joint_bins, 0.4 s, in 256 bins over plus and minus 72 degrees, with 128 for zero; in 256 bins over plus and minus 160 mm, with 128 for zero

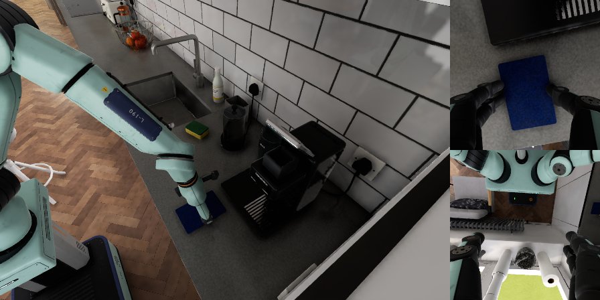R joints -52 25 8 55 -85 159 -105, 365 46 532, 0 0 -100, 0 100 0, 152, tips 0 -92 177, 15 90 178, -15 90 178. L joints 61 12 -1 114 -37 34 123, 270 699 25, 1 17 -98, 99 -15 -2, 81, tips 0 53 177, 15 -51 178, -15 -51 178. Torso joints 542. Camera 612 560 678, -57 38 -73, 55 83 1

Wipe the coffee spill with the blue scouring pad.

128 128 128 128 128 128 128 255 128 128 128 128 128 128 128 128 128 129 127 128 129 129 127 126 132 128 128 128 128 128 128 128 128 128 128
